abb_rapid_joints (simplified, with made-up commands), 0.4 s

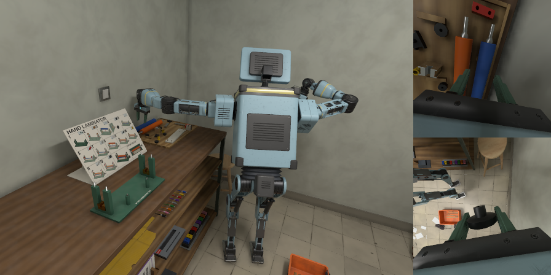R joints 150 75 -105 117 -64 91 -36, 405 -329 225, 4 26 -96, 98 -17 0, 55. L joints 111 89 -82 49 85 -84 -64, 330 830 94, 7 12 -99, 41 90 14, 54. Torso joints 418. Base. Camera -1331 356 719, 91 -1 -41, 1 -100 5
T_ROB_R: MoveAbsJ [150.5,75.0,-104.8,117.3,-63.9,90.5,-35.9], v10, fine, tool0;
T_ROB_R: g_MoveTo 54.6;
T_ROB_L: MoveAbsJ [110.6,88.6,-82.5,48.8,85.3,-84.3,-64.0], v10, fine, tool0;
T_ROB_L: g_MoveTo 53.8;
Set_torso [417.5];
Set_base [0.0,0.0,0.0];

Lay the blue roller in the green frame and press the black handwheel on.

T_ROB_R: g_MoveTo 44.6;
T_ROB_L: MoveAbsJ [110.3,86.4,-82.3,43.9,84.8,-84.0,-65.0], v50, fine, tool0;
Set_base [-0.2,0.1,0.0];
